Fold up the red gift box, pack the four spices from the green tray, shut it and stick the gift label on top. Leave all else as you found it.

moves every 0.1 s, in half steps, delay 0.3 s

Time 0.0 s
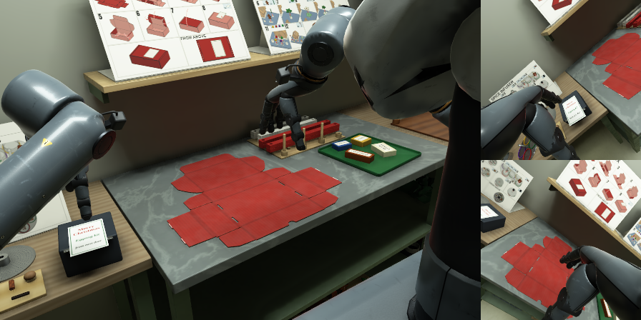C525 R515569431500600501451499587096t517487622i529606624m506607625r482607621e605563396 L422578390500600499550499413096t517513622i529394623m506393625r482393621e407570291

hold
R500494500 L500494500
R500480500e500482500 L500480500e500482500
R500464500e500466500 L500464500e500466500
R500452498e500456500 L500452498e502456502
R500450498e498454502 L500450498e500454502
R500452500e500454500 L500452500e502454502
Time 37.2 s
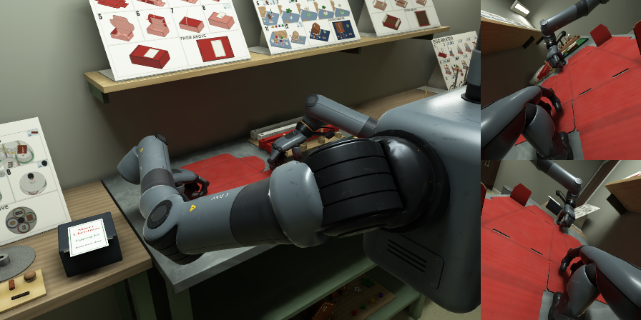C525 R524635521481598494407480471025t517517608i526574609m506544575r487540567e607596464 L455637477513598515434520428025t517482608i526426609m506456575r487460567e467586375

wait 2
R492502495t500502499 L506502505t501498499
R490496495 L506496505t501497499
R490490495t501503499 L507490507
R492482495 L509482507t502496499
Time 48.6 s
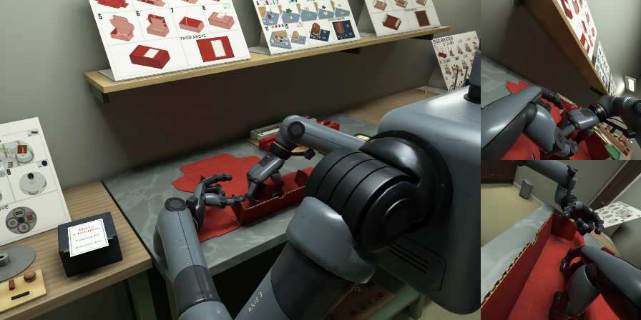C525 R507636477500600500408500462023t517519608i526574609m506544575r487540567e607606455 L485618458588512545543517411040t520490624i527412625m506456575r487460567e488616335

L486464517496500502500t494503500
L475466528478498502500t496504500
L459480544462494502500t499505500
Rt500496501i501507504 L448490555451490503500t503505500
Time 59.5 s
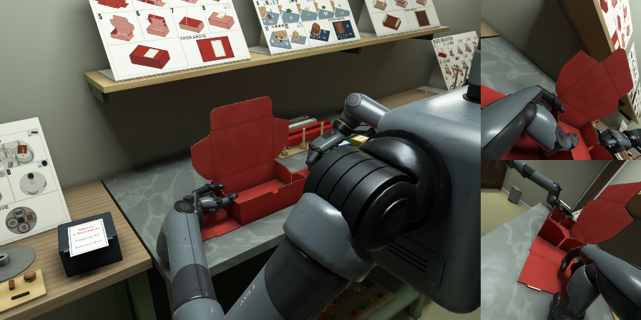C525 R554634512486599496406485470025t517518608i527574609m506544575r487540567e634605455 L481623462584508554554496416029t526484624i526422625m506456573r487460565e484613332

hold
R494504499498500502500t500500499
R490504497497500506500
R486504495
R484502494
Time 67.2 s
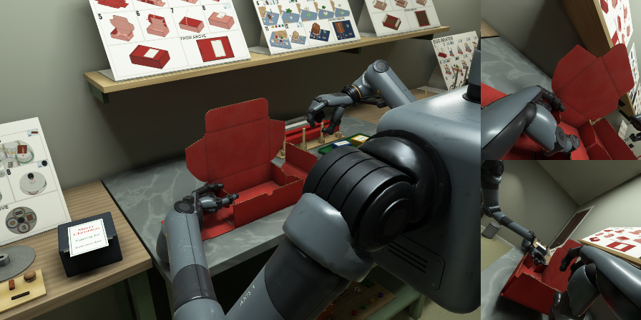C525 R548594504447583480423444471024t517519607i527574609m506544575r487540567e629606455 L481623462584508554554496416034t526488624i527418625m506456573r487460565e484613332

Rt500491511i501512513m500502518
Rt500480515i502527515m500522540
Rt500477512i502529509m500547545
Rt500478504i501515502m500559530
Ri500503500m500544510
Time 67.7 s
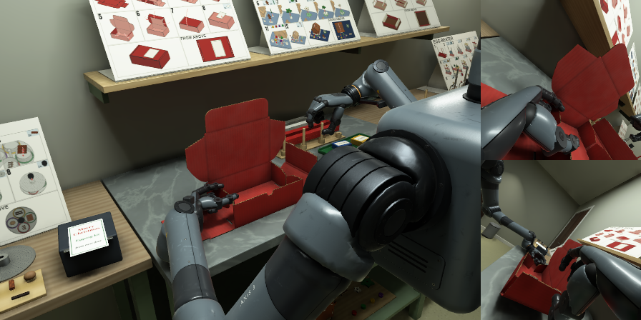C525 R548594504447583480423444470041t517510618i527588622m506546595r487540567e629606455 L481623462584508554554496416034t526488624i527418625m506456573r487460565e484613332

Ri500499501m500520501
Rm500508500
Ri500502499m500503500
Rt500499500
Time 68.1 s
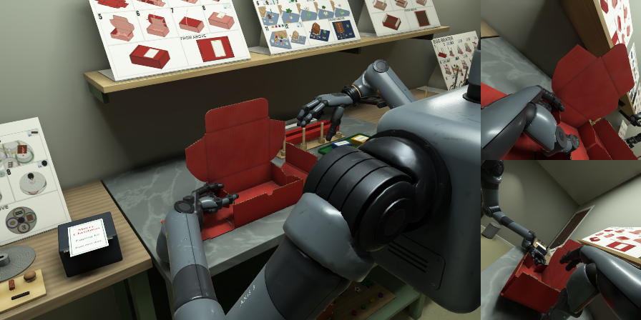C525 R548594504447583480423444470096t517489622i529604624m506604625r487540567e629606455 L481623462584508554555496416034t526488624i527418625m506456573r487460565e484613332

hold
R498512504500500502500t500510502i500498500m500496500
R502536504497502508500t500516502i499493500m500491500
R505562507495502510500t500516501i499490500m500489500
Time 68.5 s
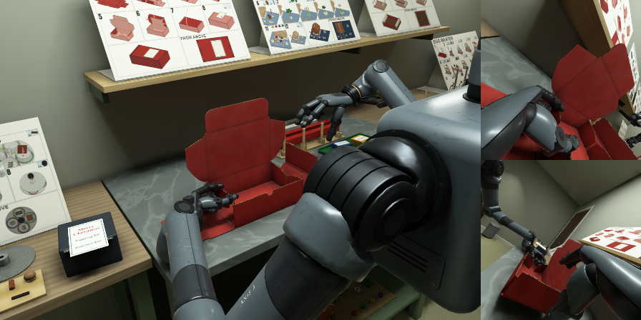C525 R548594504447583480423444470096t517487622i529602625m506607625r487540567e629606455 L481623462584508554555496416034t526488624i527418625m506456573r487460565e484613332

R511576509t500511500m500489500
R511580509498500502500t500510500i499493499m500489500
R500574502t500513500i499491499m500488500
R487560493500496500500t500515500i499490500m500488500
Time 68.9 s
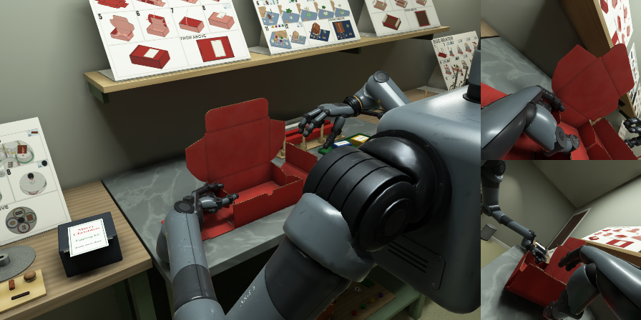C525 R549605505443579479426439472073t517505624i528591625m506596625r487540567e630610450 L481623462584508554555496416034t526488624i527418625m506456573r487460565e484613332

R474540483500492498500i499489500m500488500
R462522476500490500500t500502500i499489500m500488500
R456506474498490504500t500501500i500495500m500495500
R453498471497490506500t500501500i500495500m500495500
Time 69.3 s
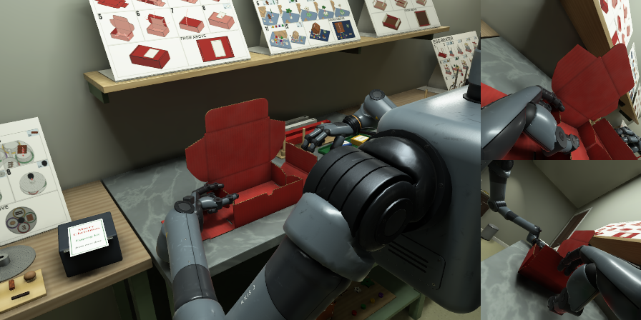C525 R546618502444579476427439470043t517520624i526579625m506579625r487540567e629612448 L481623462584508554554496416034t526488624i527418625m506456573r487460565e484613332

R449492469495490508500t500505499m500498499r500500499
R447492467495490508500t501516497i499492499m500492498r500500497
R449496469498490504500t502524493i499488497m500488496
R451500469500490500500t500497501i500502500m500500501r500500501
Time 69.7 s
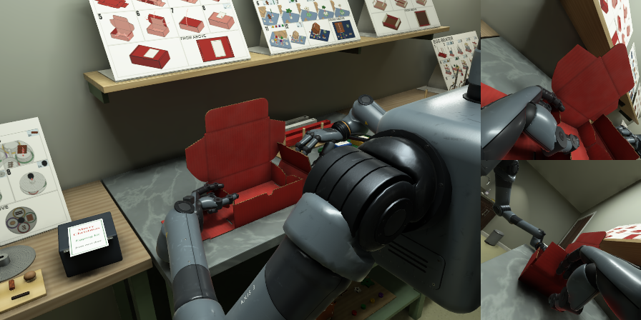C525 R538617496442576471432435466035t517521624i526572625m506574625r487540567e623613447 L481623462584508554554496416034t526488624i527418625m506456573r487460565e484613332

R456504474505490494500 L498520500496500500500
R462510476507490487500i501511502 L500516498494500499500
R468512483512494479500i500505501m500504501 L500514498494500497500
R477514490517498476500i500501500 L500512500494502497500
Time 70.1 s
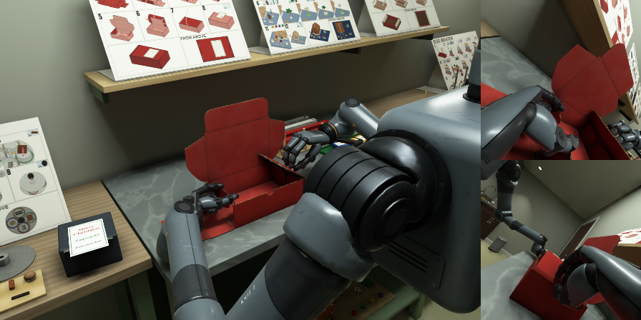C525 R528616489444576467435435461024t517528623i526569624m506569624r487540566e618613448 L481623462584508554555495416035t525488624i527418625m506456573r487460565e484613332

R485514492517500474500i500499500 L500510500
R488516495517500474500i500498500 L500508498496500500500
R490518497517500474500t500502499 L498506498496500498500
R494518497517500476500t500503499
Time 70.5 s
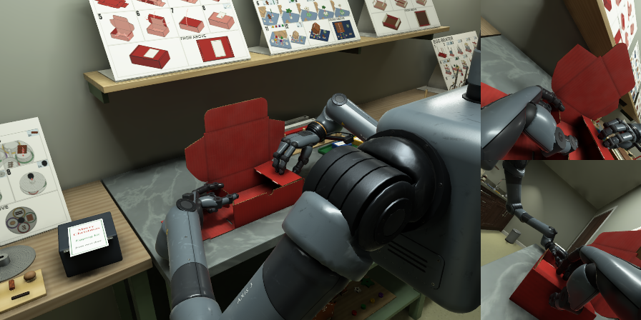C525 R524619486461589475425454452037t517519624i526573625m506573624r487540567e617611451 L481623462584509554554492416035t522488624i527417625m506456573r487460565e482611331

R498516500514500477500
R500514500510500481500t500502500m500501501
R500510502t501504500i500497500m500498500r500500499e494498501
R502506502502500496500t501506499i500496499m500496499r500500497
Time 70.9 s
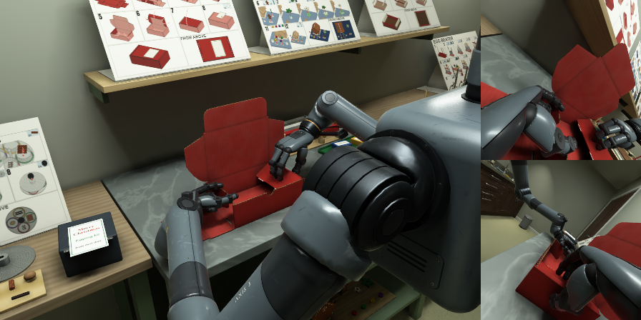C525 R523622486476596485419471448036t517520623i526572625m506573625r487540567e616608454 L481622462584508554554491417035t521488624i527417625m506456573r487460565e482611330

hold
Rt500506499i500496499m500496499r500500497
Rr500500497
Rt500505500r500500497
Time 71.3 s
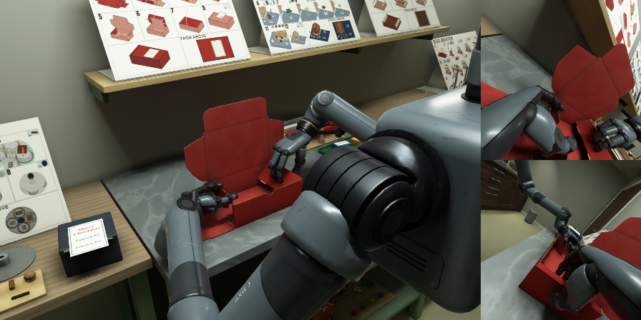C525 R524623486480597487418476448033t517522623i526571624m506572624r487540564e615608454 L481622462584508554554491417035t521488624i527417625m506456573r487460565e482611330

Rt501504500r500500497
R498504500t501505499r500501498
R498506500t501508499i500496500m500497499r500501500 L502508500498500500500e492494497
R500508500t501509499i500495500m500496499 L502508500496500498500e490492497
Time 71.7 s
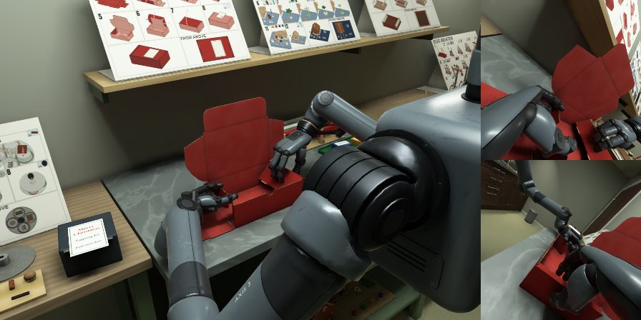C525 R524623486480597487418476448032t516522624i526570624m506571624r487540561e616608454 L481622462584508554554490417035t521488624i527417625m506456573r487460565e482611330

R500506502t501510498i500494499m500495498r500500502 Le496496500
R502506502t501510498i499493499m500495499 L500508500498502500500
R502506502t501511498i499493498m500495499
R502504502t501511498i499493498m500495499
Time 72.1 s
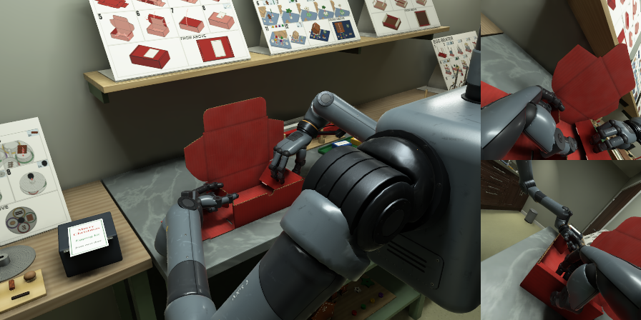C525 R524623487480597487418477448028t517525623i526569625m506569624r487541561e616608454 L481622462584508554555489417036t520489624i527417625m506456573r487460565e480609330

R502504502t501512498i499493499m500495499
R502504502t501512497i499493498m500495498r500500499
R502504504t502513497i499492499m500494499
R502504504t502513497i499492498m500494499
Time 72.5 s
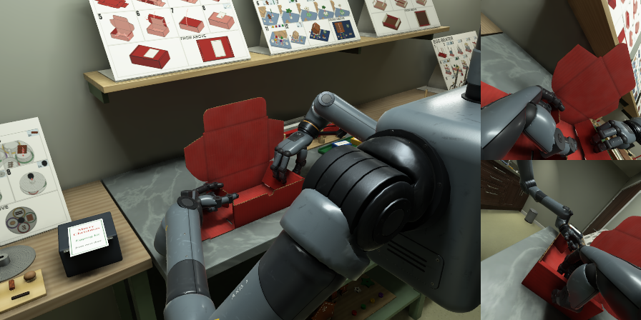C525 R525624487480597487418477448020t516529623i525565624m506566623r487541562e616608454 L481622462584508553554489417037t520489624i527417625m506456573r487460565e480609330

R502502502t502513497i499492498m500494499
R502502502t502514496i499491497m500493498
Rt502515495i499489497m500491497r500500499
Rt502516495
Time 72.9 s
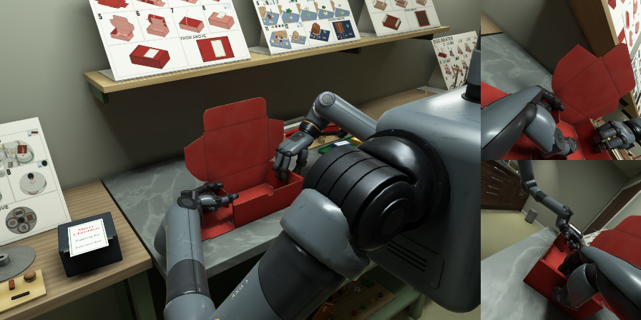C525 R526624488480597487418476448013t517533622i525563624m506563624r487541561e617608454 L481622462584508553554489417037t520489624i527417625m506456573r487460565e480609330

Rt502517494i499488496m500490496
hold
Rt502519494i499487496m500490496r500501499
Rt503520493m500489496
hold
Rt503522492i499486495m500488495
hold
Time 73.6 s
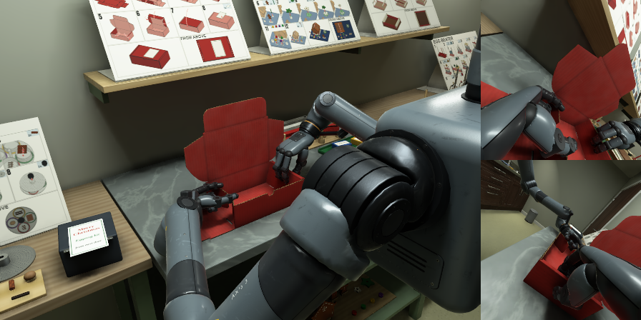C525 R526624488480597487418476448012t516534622i525562624m506562624r487542559e617608454 L481622462584508553554489417036t520489624i527417625m506456573r487460565e480609330

Rt503524490i499485494r500500499
Ri499484494m500487494
Rt504525490
Rt504526489i499483493m500486493r500500499
hold
Rt504528488m500485493
hold
Rt504529487i499482493r500501499
Rt505530485i499481492m500484492
R502502502495500508500
R502502504490500515500
R502502504486500521500
R502502504484500522500
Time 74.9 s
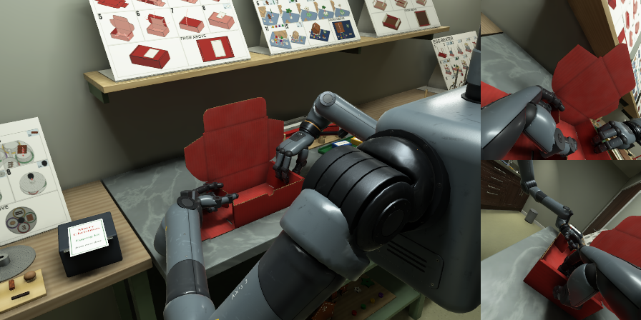C525 R526624488478597486418474448011t516534622i525562624m506562624r486543557e617608454 L481622462584508553554489417036t520489624i527417625m506456573r487460565e480609330

R502502502486500523500
R500500502488502521500t504528487m500483491
R500500502491500513500
hold
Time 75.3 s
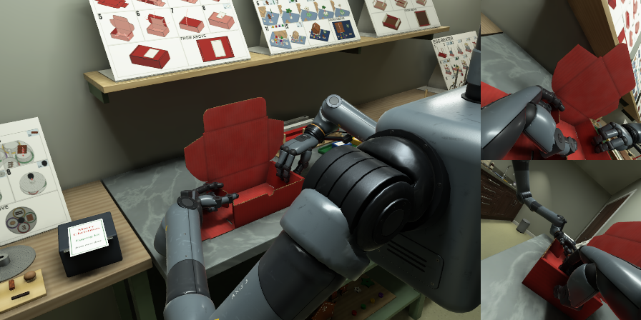C525 R526624488464590477424457451011t516535621i525562625m506563624r486543557e618611451 L481622462584508553554489417037t520490624i527417625m506456573r487460565e480609330

R496498500 L500508498
hold
hold
R496500498
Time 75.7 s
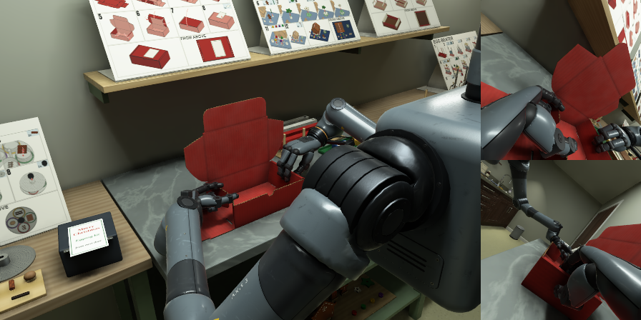C525 R527624488459587473426451453008t516536621i525561624m506561624r486543557e618611450 L481622462584508553554489417037t520490624i527417625m506456573r487460565e480609330

hold
R496500500505500494500t504521492i499488495m500490495r500500499
R496500500512500483500t503515495i500492497m500494497
R496502500517500476500t502511497i500494498m500495498 L502510500
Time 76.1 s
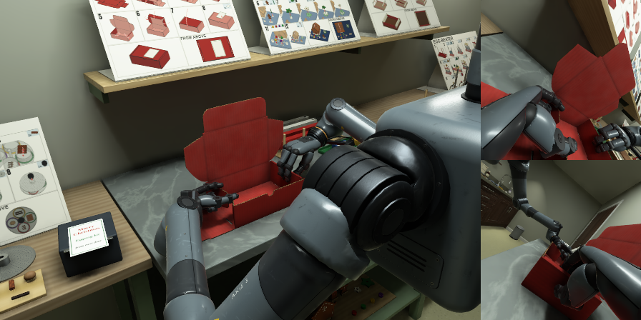C525 R527624488459587473426451453005t516537621i525558623m506558622r486543557e618612450 L481622462584508553554489417038t520490624i527416625m506456573r487460565e480609330

R496508500517500476500t502508498m500496498
R496514498515500475500t502506498i500495498m500497498
R496522498515500475500t501505499m500497499
R496530498514500477500t501503500i500496499m500498499
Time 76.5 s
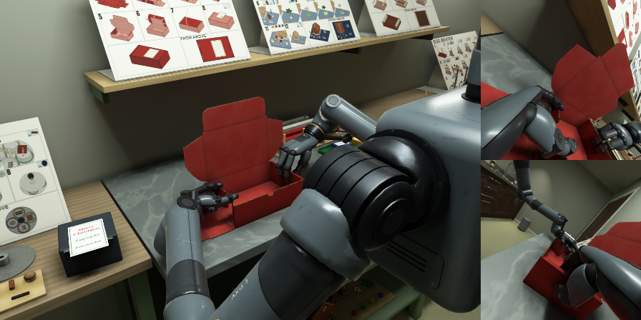C525 R526624488475596484420470449005t516537621i525558623m506559623r486543556e618609453 L481622461584508554554489417037t520490624i527416625m506456573r487460565e480609330

R496532500512500479500
R498536500508500479500t501505499i500496499m500497499r500500501
R500540500508500479500t501508498i500497500m500498500
R500542500506500481500
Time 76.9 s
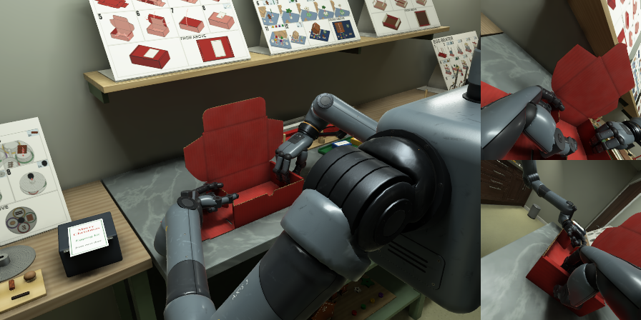C525 R526626488487599494417486447006t517535622i524558623m506558622r486543555e617607455 L481622461584508554554489417036t520489624i527416625m506456573r487460565e480609330

R502542502502500484500
R504542502497500488500
hold
hold
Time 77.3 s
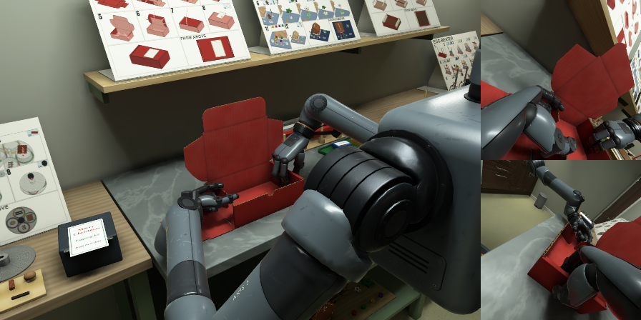C525 R525627488496600502416498446006t517535622i524557624m506557622r486543554e615605457 L481622461584508553554489417036t520489624i527417625m506456573r487460565e480609330

R506540503493502493500 L497504506
hold
L497506506
hold
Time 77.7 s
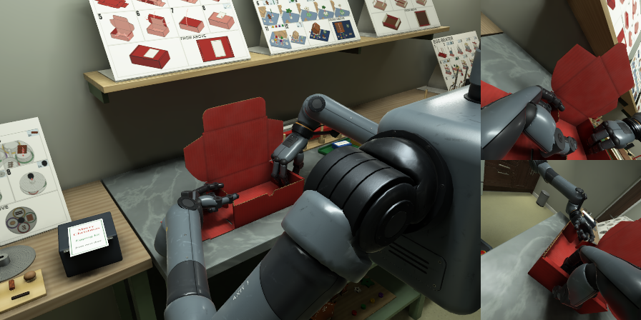C525 R525627488498600503416500446006t517534622i524557624m506557622r486543554e615605457 L481622461584508553554489417036t520489624i527417625m506456573r487460565e480609330

L497504506
hold
hold
hold
R504536502495502487500t502512496i500497498m500498499r500500503 Lr500500501
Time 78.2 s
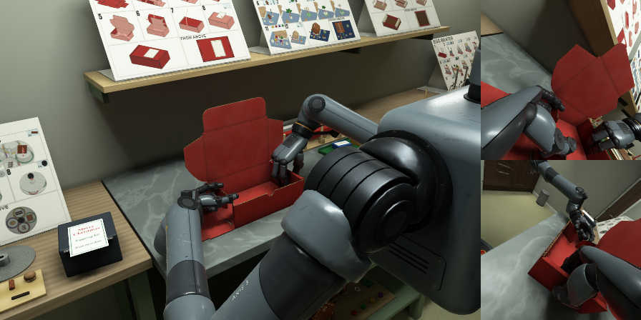C525 R525627488498600504416500446006t517534623i524557624m506557622r486543554e615605457 L481622461584508553554488417035t519488624i527417625m506456573r487460565e480609330

R504532502500502482500t503523491i499491496m500493497r500500504 Lt498504500i500498500m500500501
R504532502504502476500t505532484i499486494m500488494 Lt498507500i501495500r500500501
R502530502507502473500t505532484 Lt498508500i501493500m500500501r500500501
R502530502507502473500t505532484i499485494m500488494r500500503 L500500504t497508500m500500501
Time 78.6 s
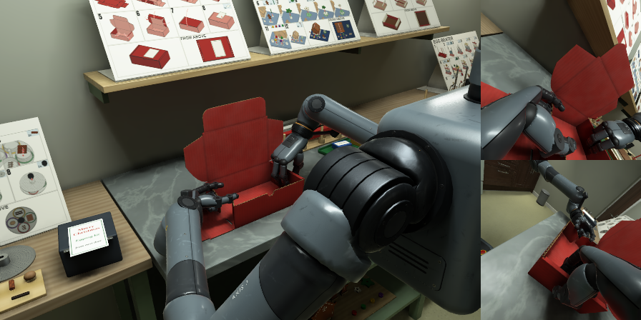C525 R525627488501600505416504446006t517535622i524557623m506557622r486542553e614604458 L481622461584508553554488417035t519489624i527417625m506456573r487460565e480609330

R504528502508500477500m500488495r500500501 L500494502t497507499
R506528503506500481500 L500484502t497505499
R508528505504502484500 L498474504t499502500
L494468501t500499500
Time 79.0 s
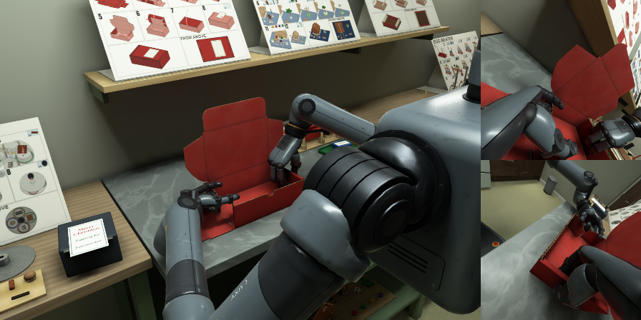C525 R525627488517598513417521448004t516535622i524555623m506556621r486543557e610601460 L481621461584508553554488417046t518496624i527411625m506456575r487460566e479608330

R508526505501500492500 L486466497
R510526505501500494500 L473468487
L466472480
L475484487
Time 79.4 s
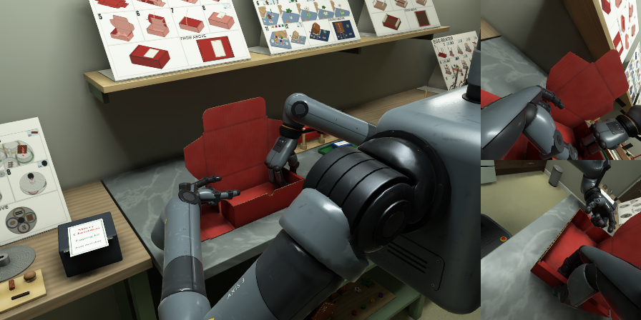C525 R525628487523596516419528449004t516535622i524555623m506556621r486543556e608600461 L480615460584509553554489417049t516499624i527410625m506456575r487460567e477606328

hold
hold
hold
hold
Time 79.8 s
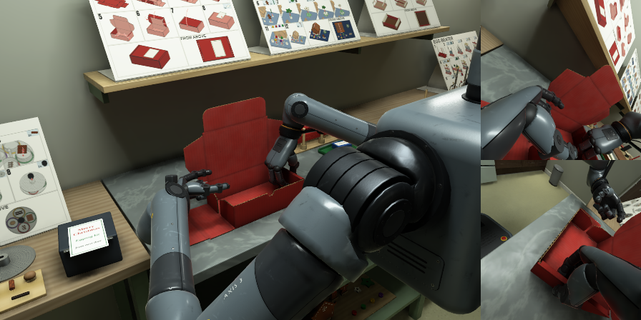C525 R525628487523596516419528449004t516535622i524555623m506556621r486543556e609600461 L475610457584508553554488417048t516497623i527410625m506456575r487460567e476604326

hold
L501502506
hold
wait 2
Li500499500
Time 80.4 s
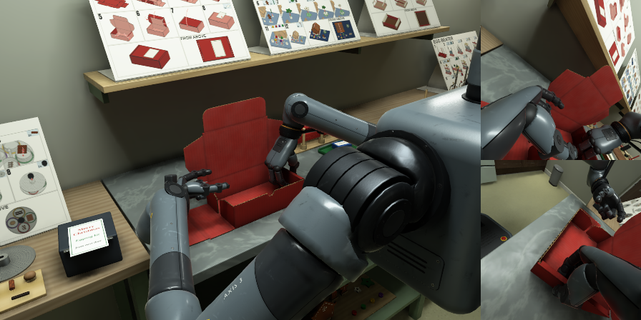C525 R525628487523596516419528449004t516535622i524555623m506556621r486543556e609600461 L475610457584508553554488417048t516497623i527410625m506456575r487460567e476604326

Lt501504500i501495500
Lt501509500i501490500
Lt500513499i501487499
Lt500512498i501490498
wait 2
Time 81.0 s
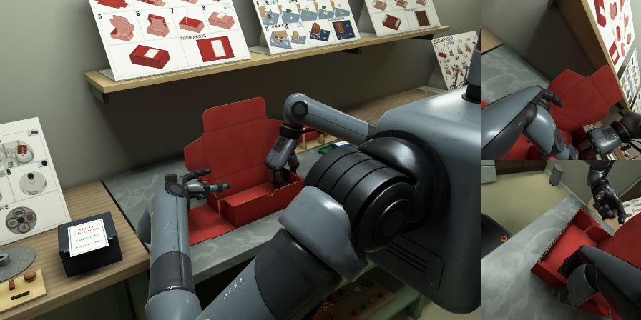C525 R525628487523596516419528449004t516535622i524555623m506556621r486543556e609600461 L475610457584508553554488417061t517506623i528400625m506456575r487460567e476604326

hold
hold
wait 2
R510528505 L482498496498514518500t500490502i499507501
R510530505 L467496487498528536500t500485502i499513501
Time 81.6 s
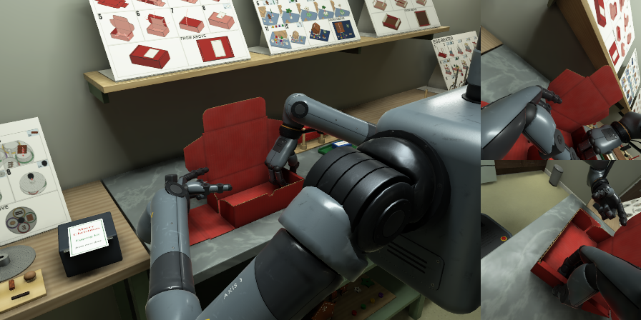C525 R525628487523596516419528448004t516535622i524555623m506556621r486543556e609600461 L475610457584508553554488417071t517513622i529395624m506456575r487460567e476604326

L460492482500534542500t500483498i498515499
L460494482500534540500t500487493i499513493
L461492484500534542500t500488487i499513487
L461492484500534542500t500489486i499512486
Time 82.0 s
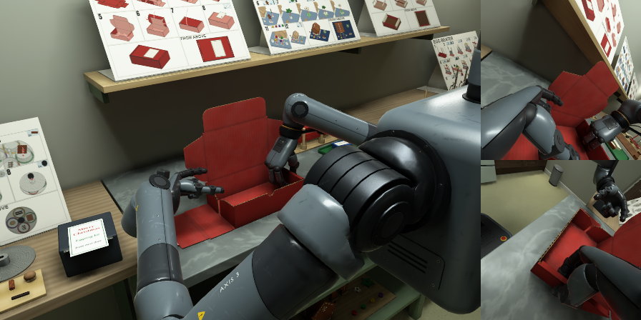C525 R525628487523596516419528449004t516535622i524555623m506556621r486543556e609600461 L470610454588526539541498409051t517499623i528408625m506456575r487460567e472601330

L463494484500534542500t500491493i499507494
L465496484500534542500t501494499i500505499m500500499r500500499
L467500487502534542500t500500499i500500499m500499500r500500501
L475510489504532541500t500499498i500501498m500500501r500500501
